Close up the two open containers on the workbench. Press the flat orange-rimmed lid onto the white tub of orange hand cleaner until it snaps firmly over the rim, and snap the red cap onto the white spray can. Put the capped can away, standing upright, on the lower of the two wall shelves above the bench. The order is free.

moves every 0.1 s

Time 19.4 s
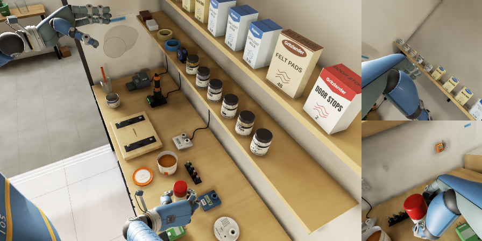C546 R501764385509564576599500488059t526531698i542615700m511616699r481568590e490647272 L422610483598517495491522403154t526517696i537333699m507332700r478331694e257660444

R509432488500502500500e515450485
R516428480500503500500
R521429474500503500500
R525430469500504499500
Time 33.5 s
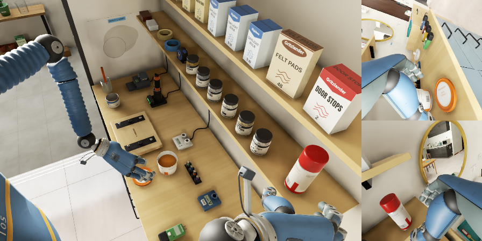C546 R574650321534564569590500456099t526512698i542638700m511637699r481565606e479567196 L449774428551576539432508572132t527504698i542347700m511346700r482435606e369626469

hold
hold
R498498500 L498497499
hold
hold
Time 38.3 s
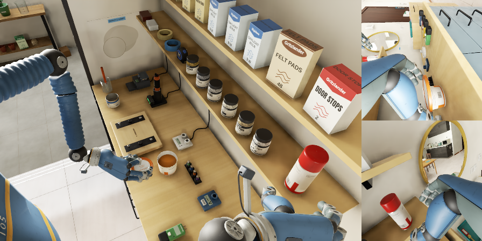C546 R574650322533564569590500456099t526512698i542638700m511637699r481565606e479567197 L451769429568550553434510575104t525492698i541357699m511366699r482432590e369641467

L553481523500501499500e518479496
L560492526e523488492
L560497525e526494489
L556498524e525499488
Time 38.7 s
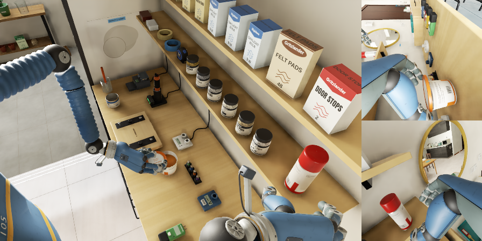C546 R574650322533565569590500456099t526512698i542638700m511637699r481565606e479567197 L470766437569550552435510575104t525492698i541357699m511366699r482432590e374635466

L545498519
L534498515
L520498508500501500500
hold
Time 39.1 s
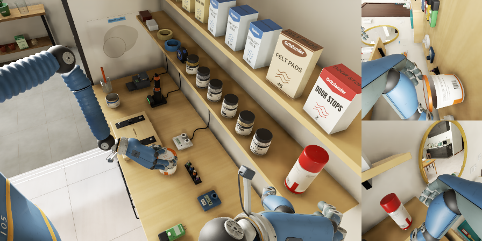C546 R574650322534564569590500456099t526512698i542638700m511637699r481565606e479567197 L481766442569550552435510575104t525492698i541357699m511366699r482432590e379634463

L503498501
hold
hold
hold
L499504498
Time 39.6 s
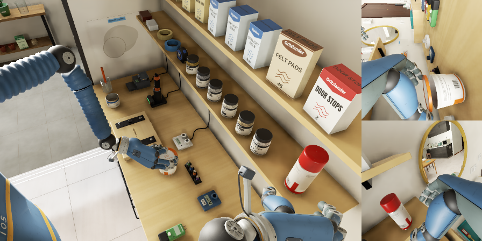C546 R574650322533564569590500456099t526512698i542638700m511637699r481565606e479567197 L482766442569550552436510576104t525492698i541357699m511366699r482432590e380634463

L499510498
L499512498
L499510499
L499508499
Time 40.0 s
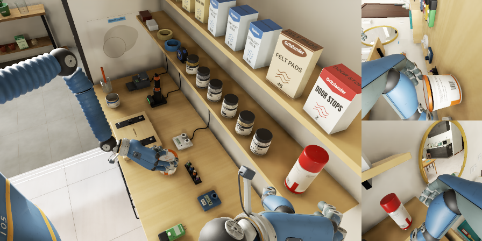C546 R574650322533565569590500456099t526512698i542638700m511637699r481565606e479567197 L482770442569550552436510576104t525492698i541357699m511366699r482432590e381637462

L499506499
L499504499
hold
hold
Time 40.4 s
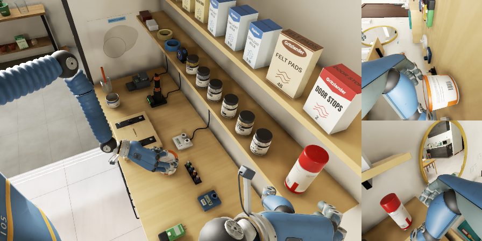C546 R574650322533564569590500456099t526512698i542638700m511637699r481565606e479567197 L482772442569550552436511576104t525492698i541357699m511366699r482432590e382639461

hold
Lt501494500i500505500r500499500
Lt500498500i500502500r500499500
Lt500501500i500499500m500499500r500501500
Lt500502500i500498500m500497500r500501500
Lt501503500i500497500m500496500
Lt501504500i500496500m500495500
Lt501507500i500494500m500488500r500502507
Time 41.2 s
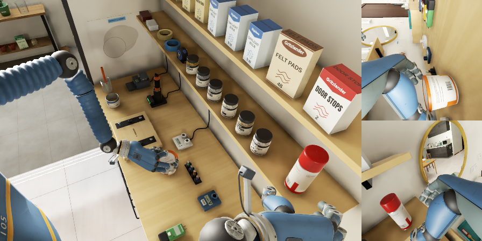C546 R574650322533564569590500456099t526512698i542638700m511637699r481565606e479567197 L482772442569550552436510576111t524495697i541354699m511363699r482432590e382639461

Lt501504500i500498500r500504510
Lt502502501m500493501r500503510
Lr500501508
L499497500500499500500t501499500r500499506
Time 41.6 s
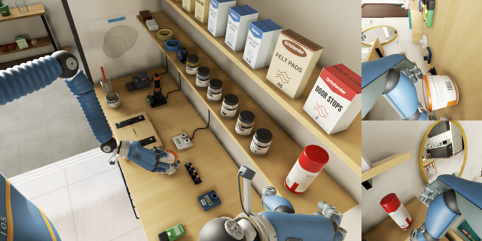C546 R574650322533564569590500456099t526512698i542638700m511637699r481565606e479567197 L482772442569550552436510576123t526500698i541351699m511351699r482436602e382639461

L500490499498497502500
L500481499497495504500r500500502
L502475499494492508500e501471504
L502474499492489511500t500495500i500506500m500504500
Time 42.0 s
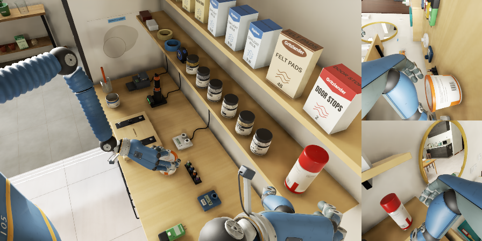C546 R574650322533564569590500456099t526512698i542638700m511637699r481565606e479567197 L482768442565554554432510572122t526499698i541351699m511351700r482436606e382634462

L503479499490487512500t500487500i500514500m500512500
L503486498488486513500t500487500i500514500m500512500
L503491498488486512500t500488500i500513500m500512500
L503494499487486512500t500489500i500513500m500512500
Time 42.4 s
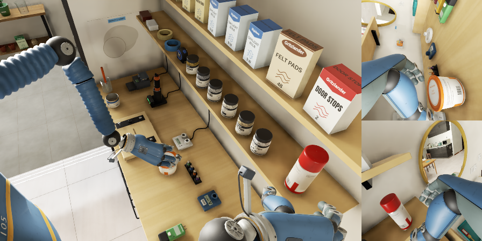C546 R574650322533564569590500456099t526512698i542638700m511637699r481565606e479567197 L483764442548568555421507560093t526485698i541367699m511365700r482436606e384623461

L502495499487486511500t500490500i500511500m500512500
L502495500486486510500t500491500i500505500m500505500
L502495501486486510500t500498500i500503500m500505500
L502495501485486509500t500498500
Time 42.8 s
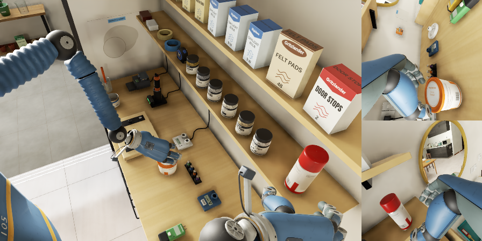C546 R574650322533564569590500456099t526512698i542638700m511637699r481565606e479567197 L483764442531581550412505546072t527474698i541377699m511375700r482436606e387616459

L502495501485487508500m500502499e508487494
L502495502485487508500t501488499i500506500m500506499r500499497e508490494
L502495502485486507500t500497500i500501500m500502500r500500499
L501496502484486506500t500489499i500505500m500505499r500500497
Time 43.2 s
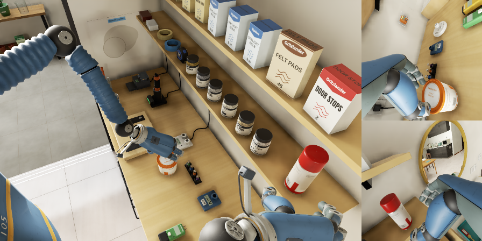C546 R574650322534564569590500456099t526512698i542638700m511637699r481565606e479567197 L483764442516591539405502532060t527467697i541382699m511381699r482435605e389611458

L501496502484486505500t499505501i501497501m500497501r500500502
L501496503484487504500r500500502
L501498503484487504500i500496500
L501500504483487503500
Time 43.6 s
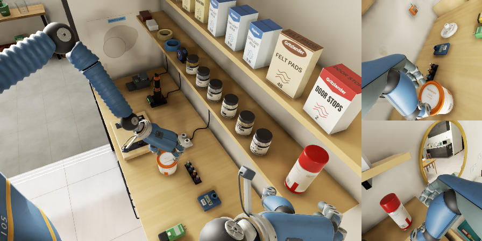C546 R574650322533564569590500456099t526512698i542638700m511637699r481565606e479567197 L483764442505597524402501517067t526471698i542379700m511378700r482435606e389609458

L500502504483486502500
L500502504484486501500
L499503504486488500500
L499503503489491500500
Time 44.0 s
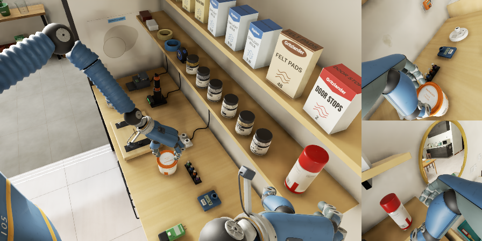C546 R574650322533564569590500456099t526512698i542638700m511637699r481565606e479567196 L483765442500600506400500503068t526472698i542378700m511378700r482435606e386611459

hold
hold
L498499500499499499500
hold
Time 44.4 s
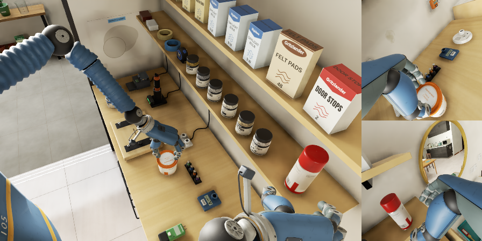C546 R574650322533564569590500456099t526512698i542638700m511637699r481565606e479567196 L483766442500600500400500498068t526472698i541378700m511378700r482435606e385612461

hold
hold
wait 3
L498499499
hold
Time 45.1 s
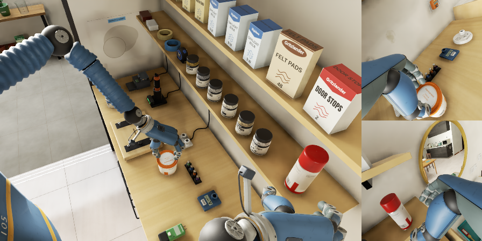C546 R574650322533564569590500456099t526512698i542638700m511637699r481565606e479567197 L483766442500600500400500498068t526472698i541378700m511378700r482435606e384613461

hold
L498504499
L497509498
L496515498
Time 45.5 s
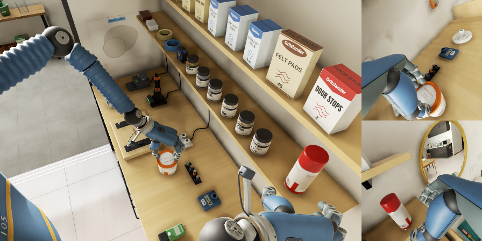C546 R574650322533564569590500456099t526512698i542638700m511637699r481565606e479567197 L483768442500600500400500498068t526472698i541378700m511378700r482435606e384614461

L497516498
L496517499
L495522499
Lt501499500m501499500
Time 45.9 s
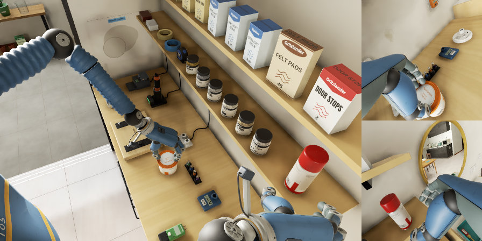C546 R574650321534564569590500456099t526512698i542638700m511637699r481565606e479567197 L483769442500600500400500498068t525473698i541379699m511379699r482435606e385616461

L493522499500500500500
Lt502499500
Li501499501
Lt503499500
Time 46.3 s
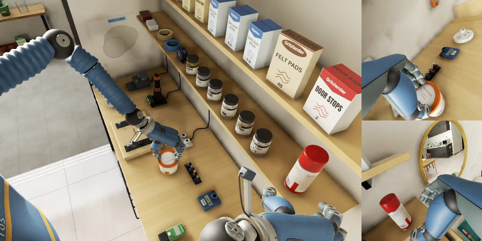C546 R574650321533564569590500456099t526512698i542638700m511637699r481565606e479567197 L484769442500600500400500497068t525473697i541379699m511378699r482435606e386616460

hold
Lt504499501
L491519494m500500501
L492513494
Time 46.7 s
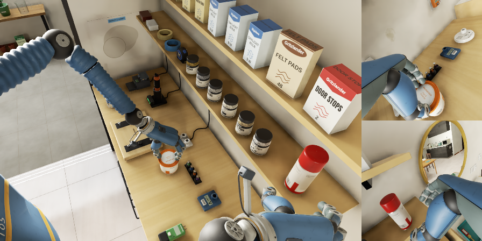C546 R574650321533564569590500456099t526512698i542638700m511637699r481565606e479567197 L484769443501600500400501497068t524471697i541377700m511377700r482435606e385617461

L494506494t506508501i501492500m500492500
L495499495t507520501i501482500m500481500
L497494495t507533500i501470499m500472500
L498493498t502527499i501469498m500469499
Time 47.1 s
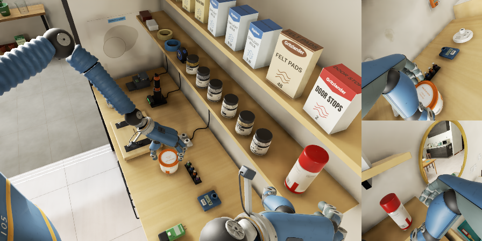C546 R574650322533565569590500456099t526512698i542638700m511637699r481565606e479567197 L484769442501600500400501497117t531496698i542352700m511354700r482435606e385616461

Lt497510499i500487499m500476498
Lt496500500i499502501m500498500
R498498499 L498497499t497497500i499507501m500509501
Lm500510501
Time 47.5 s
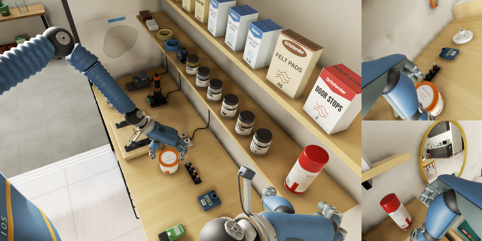C546 R574650321534564569590500456099t526512698i542638700m511637699r481565606e479567196 L484768442500600500400500498125t527500698i542350700m511348699r482435606e385614461

Li500502500m500505500
Li500501500m500502500
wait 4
L499499500
hold
L499501500
L499507499
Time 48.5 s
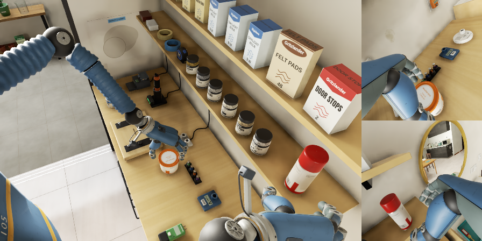C546 R574650322533564569590500456099t526512698i542638700m511637699r481565606e479567196 L484768442500600500400500498122t527499698i541351699m511351699r482435606e385614461

L498512499
L498517499
L498516500
hold
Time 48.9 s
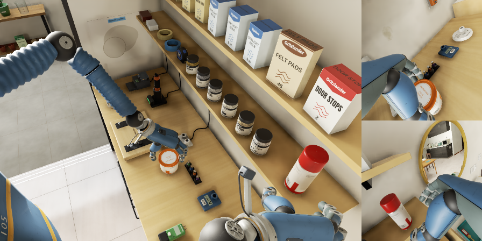C546 R574650321533565569590500456099t526512698i542638700m511637699r481565606e479567196 L484773442500600500400500498123t527499698i541351699m511350699r482435606e386618460

hold
hold
Lt500493500i500506500
hold
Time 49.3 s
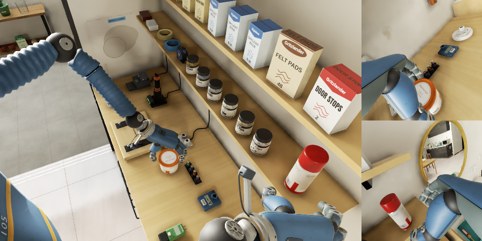C546 R574650321533564569590500456099t526512698i542638700m511637699r481565606e479567196 L484774442500600500400500498118t527496698i542354699m511350699r482435606e385620461

Lt500493500i500501500
Lt500494500
Lt500494500
L498499500t500494500
Lt500499500i500503500m500502500
Lt500496500i500505500m500504500r500500497
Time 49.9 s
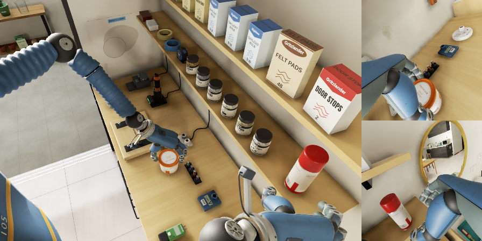C546 R574650321533564569590500456099t526512698i542638700m511637699r481565606e479567196 L484774442500600500400500498111t527489698i542353699m511350699r482435606e385620461

Lt500492501i500506501m500506501r500500495
Lt500491501m500505500r500500495
Lt500489500i500507501m500506500r500500495
Lr500500495
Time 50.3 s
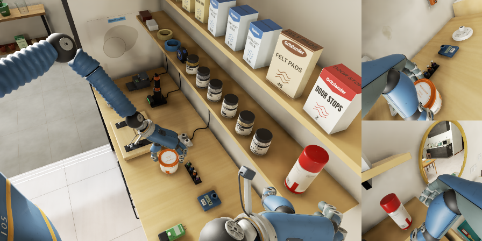C546 R574650321533564569590500456099t526512698i542638700m511637699r481565606e479567196 L484774442500600500400500498109t527488698i542355700m511351700r482435600e385620461

Lr500499495
Lr500499496
Lr500499496
Lr500499496
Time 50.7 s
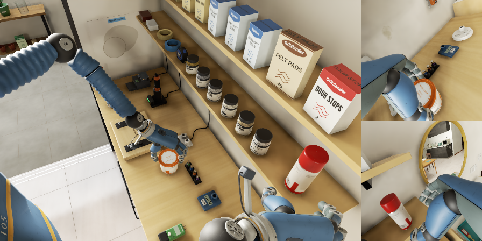C546 R574650321533564569590500456099t526512698i542638700m511637699r481565606e479567196 L484774442500600500400500497109t527488698i542355700m511352700r482434595e385620461

hold
Lr500498498
L498497499
L498496499r499498499
L498494499
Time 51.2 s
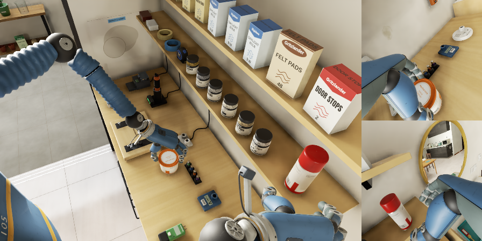C546 R574650321533564569590500456099t526512698i542638700m511637699r481565606e479567196 L484774442500600500400500497109t527488698i542355700m511351700r482432591e385620461

hold
L499494500
hold
hold
L500497500
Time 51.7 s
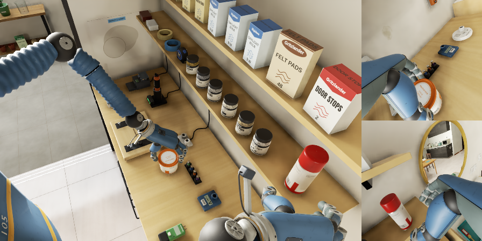C546 R574650322533565569590500456099t526512698i542638700m511637699r481565606e479567196 L483774442500600500400500498109t527488698i542355700m511352700r481431590e385619461

L499500499t500492500i499505500m500504500
L499501499t500497500i500501500m500501500
Lt500501500i500499500m500499500
Lt500502500i500497500m500497500
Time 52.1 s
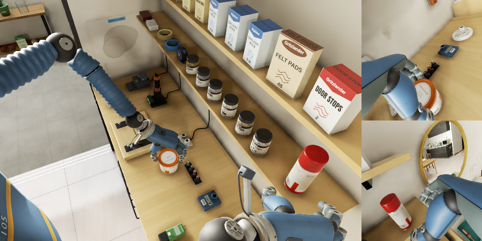C546 R574650322533564569590500456099t526512698i542638700m511637699r481565606e479567196 L484774442500600500400500498110t527489698i542355700m511351700r481431590e385620461

Lt500503500i500496500m500496500
Lt500503500i500495500m500495500
Lt500510500r500503507
Li500499500m500501500r500502508
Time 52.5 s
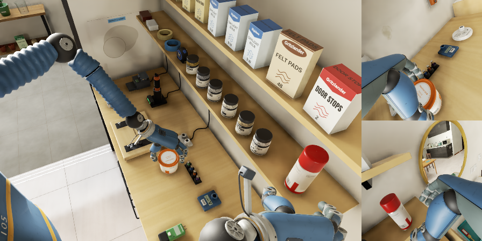C546 R574650321533564569590500456099t526512698i542638700m511637699r481565606e479567196 L484774442500600500400500498121t526495698i542349700m511346700r481432592e385620461

Lt500506500m500504500r501501509
Lr501501508
L498496500t500505500i500496500m500497500r500502507
L499488500i500495500r500502505e504494497
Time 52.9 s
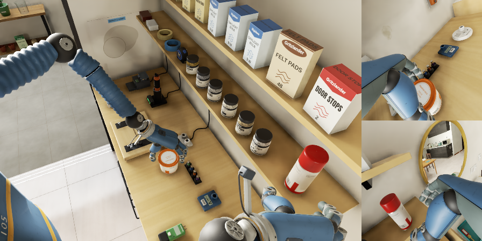C546 R574650321533564569590500456099t526512698i542638700m511637699r481565606e479567196 L484774442500600500400500498128t526502698i542348700m511349700r482435604e385620461

L498476499e503485498
L494463497501500498500e495475502
L487454494502500496500e483472508
L471456487505500491500e463483518
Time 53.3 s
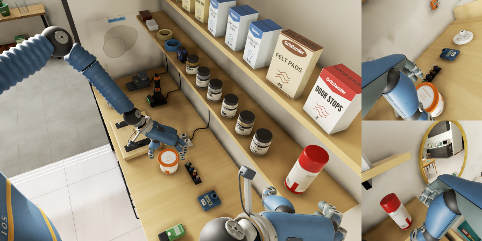C546 R574650322533564569590500456099t526512698i542638700m511637699r481565606e479567196 L483765442503600501400503497135t526506698i542344700m511345700r482436606e381613463

L458460480507500486500e443501526
L447466473509501482500
L444469471510501479500
R498498501 L445472471510501479500
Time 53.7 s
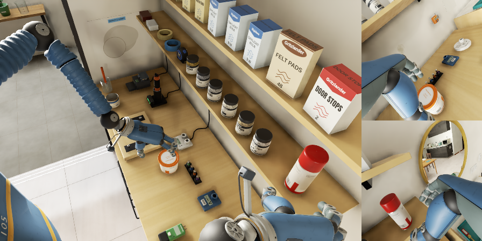C546 R574650321533564569590500456099t526512698i542638700m511637699r481565606e479567196 L469753436520597511402521498135t526506698i542344700m511345700r482436606e359615472

L449474473509501480500
R500500500 L458479477507501484500
L468483482505501488500e467521504
R500499498 L481490488503501493500
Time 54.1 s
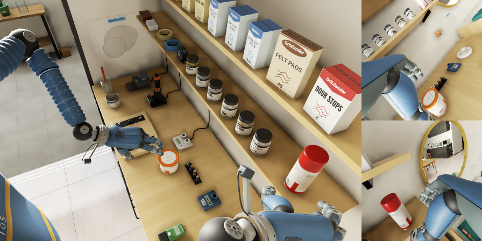C546 R574650322533565569590500456099t526512698i542638700m511637699r481565606e479567197 L456745429540590520408540502135t526506698i542345700m511345700r482436606e342625476

L490495494
L496498497
hold
hold
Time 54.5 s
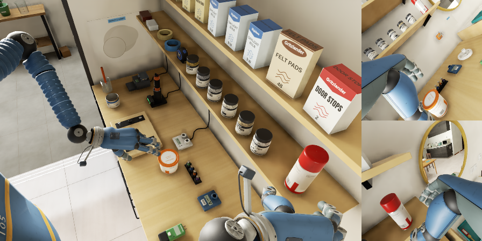C546 R574650322533565569590500456099t526512698i542638700m511637699r481565606e479567197 L454744428542588521410543503135t526506698i542345700m511345700r482436606e339627476

hold
L498498499
hold
hold
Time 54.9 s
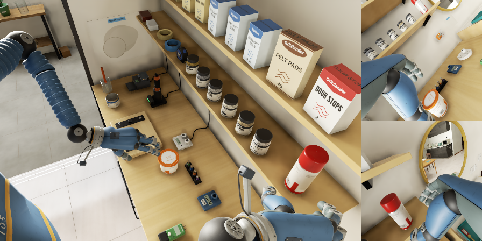C546 R574650322533565569590500456099t526512698i542638700m511637699r481565606e479567197 L454744428542588521410543503135t526506698i542345700m511345700r482436606e338627476

R499499499
hold
hold
hold
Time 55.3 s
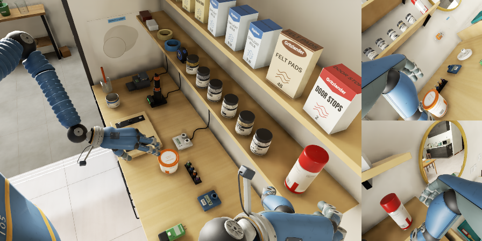C546 R574650322533565569590500456099t526512698i542638700m511637699r481565606e479567197 L454744428542588521410543503135t526506698i542345700m511345700r482436606e338626476

hold
hold
hold
hold
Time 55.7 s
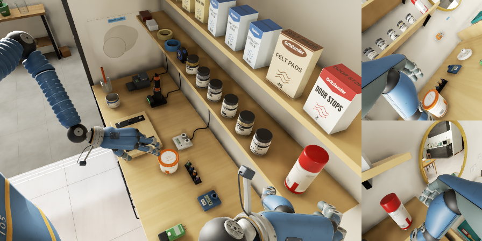C546 R574650322533565569590500456099t526512698i542638700m511637699r481565606e479567197 L454744428542588521410543503135t526506698i542345700m511345700r482436606e338626476

done
